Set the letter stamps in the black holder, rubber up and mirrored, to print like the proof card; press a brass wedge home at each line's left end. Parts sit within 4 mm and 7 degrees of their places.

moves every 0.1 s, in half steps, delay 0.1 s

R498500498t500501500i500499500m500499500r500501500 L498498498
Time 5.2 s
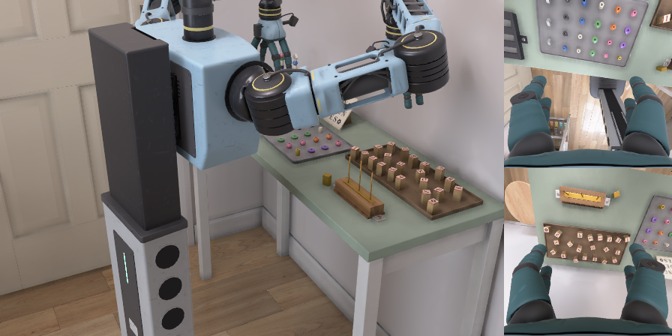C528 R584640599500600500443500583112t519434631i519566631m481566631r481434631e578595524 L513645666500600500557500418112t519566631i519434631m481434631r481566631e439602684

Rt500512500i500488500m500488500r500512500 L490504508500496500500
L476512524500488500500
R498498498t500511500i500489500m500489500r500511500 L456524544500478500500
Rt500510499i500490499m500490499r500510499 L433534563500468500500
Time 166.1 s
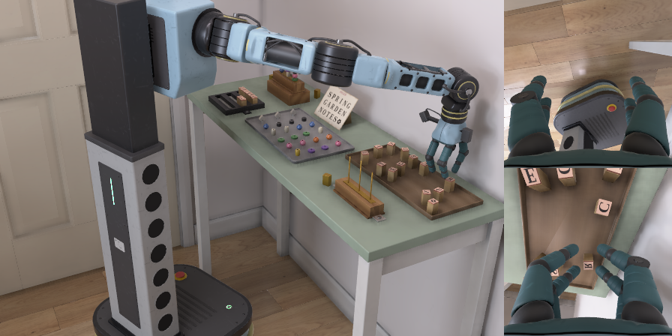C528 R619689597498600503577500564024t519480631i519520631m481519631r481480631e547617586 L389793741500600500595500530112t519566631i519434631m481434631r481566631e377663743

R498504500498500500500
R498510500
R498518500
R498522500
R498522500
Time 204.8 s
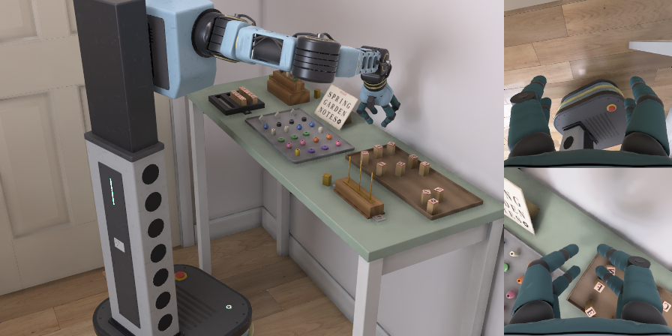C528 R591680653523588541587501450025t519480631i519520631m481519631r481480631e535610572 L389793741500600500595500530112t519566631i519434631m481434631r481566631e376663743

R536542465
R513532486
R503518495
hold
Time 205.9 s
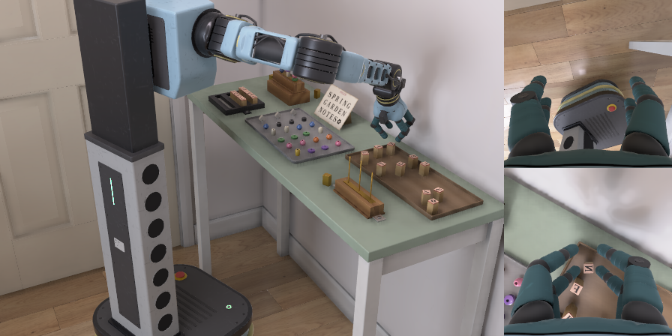C528 R598687647526588539583500444025t519480631i519520631m481519631r481480631e536611573 L389793741500600500595500530112t519566631i519434631m481434631r481566631e376663743

hold
R498498500
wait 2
R499504496500502500500
R501512494
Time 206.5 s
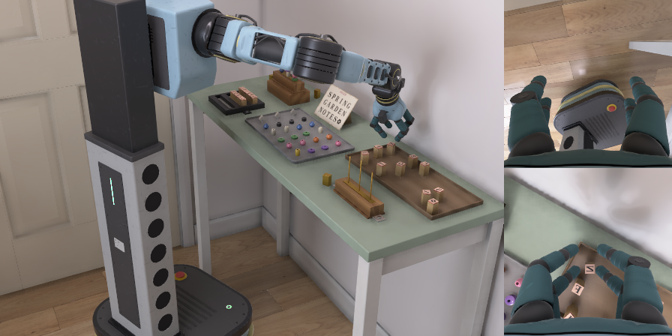C528 R598687648526588539583500444025t519480631i519520631m481519631r481480631e536611573 L389793741500600500595500530112t519566631i519434631m481434631r481566631e376663743

R501520494
R500524498
R498522500
R498518500
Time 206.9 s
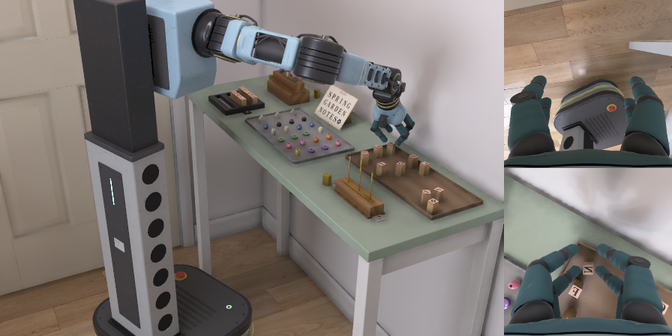C528 R598690647527588539583500444025t519480631i519520631m481519631r481480631e536611573 L389793741500600500595500530112t519566631i519434631m481434631r481566631e376663743

R498510500
hold
hold
Rt500505500i500495500m500496500r500504500
hold
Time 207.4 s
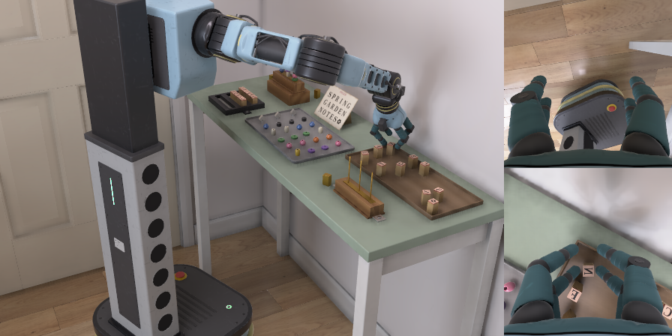C528 R598692647527588539583500444025t519480631i519520631m481519631r481480631e537612574 L389793741500600500595500530112t519566631i519434631m481434631r481566631e376663743

Rr500504500
Rt500506498i500491497m500491497r500509497
Rt500512495i500482492m500482492r500519492
R498490498t500513494i500480490m500479490r500521490
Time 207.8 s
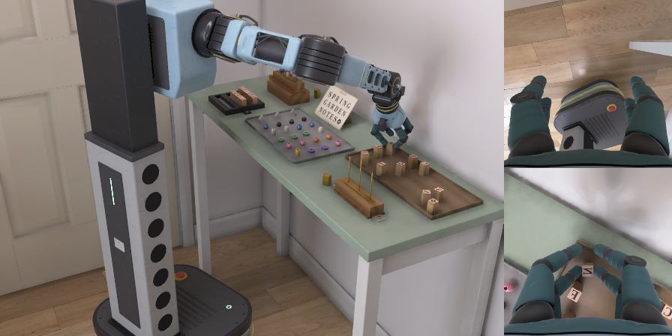C528 R598692647527588539583500444013t519485631i519515631m481516631r481484631e537612574 L389793741500600500595500530112t519566631i519434631m481434631r481566631e376663743

R498482498t500496502i500506503m500501501r500500501
R498466500
R498456500e490498488
R498452500i500505502
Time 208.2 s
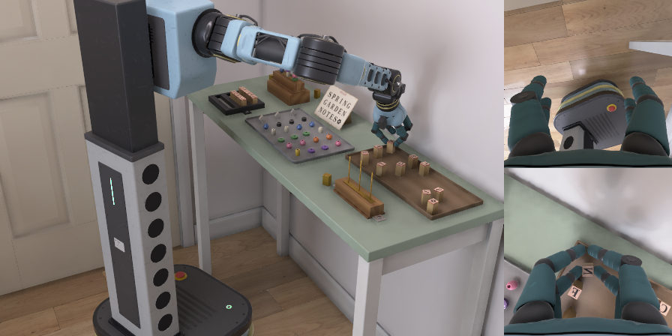C528 R598690647527588539583500444006t519488630i519510629m481516631r481484631e536611573 L389793741500600500595500530112t519566631i519434631m481434631r481566631e376663743

R498456500
R498470500m500498500
hold
Rr500502500
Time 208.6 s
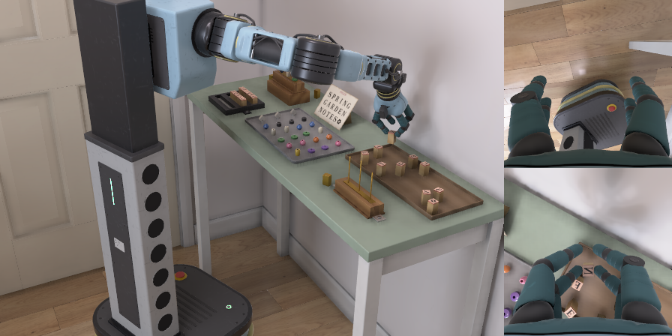C528 R598683647527588539583500444013t519485631i519515631m481516631r481484631e535611571 L389793741500600500595500530112t519566631i519434631m481434631r481566631e377663743

Rm500498500
hold
R496496499
R491480504500498500500m500497499r500503499
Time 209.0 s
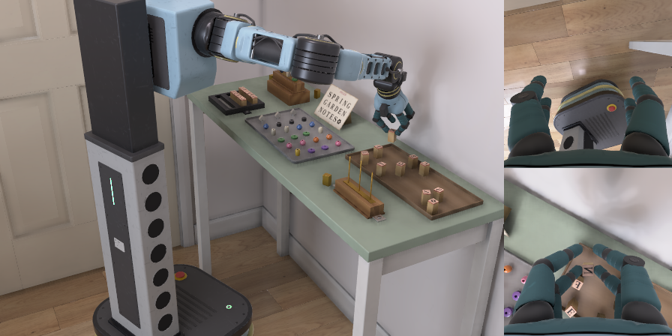C528 R598682647527588539583500444013t519485631i519515631m481516632r481484632e535610571 L389793741500600500595500530112t519566631i519434631m481434631r481566631e377663743

R483464515500496500500
R461454539500488500500
R437458562500482500500
R414470588500474500500r500503498
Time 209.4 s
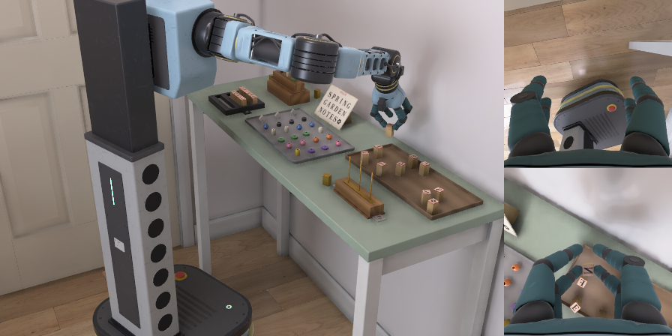C528 R596678649526588539584500446013t519485631i519515631m481516632r481484632e534610571 L389793741500600500595500530112t519566631i519434631m481434631r481566631e377663743

R396484602500470500500
R385494608502466502500
R381496607502466502500
R378498602502464502500m500496498r500503499
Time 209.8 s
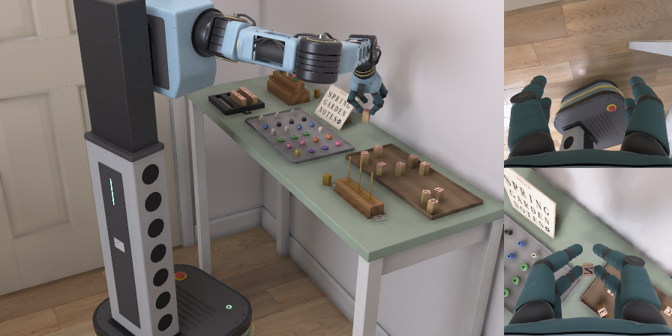C528 R579674666519588543592499460013t519485631i519515631m481516632r481484631e537611574 L389793741500600500595500530112t519566631i519434631m481434631r481566631e377663743

R376498602502466500500
R372500599502466500500
R371498597502466500500e549530576
R370498593502464500500r500504499e547528586
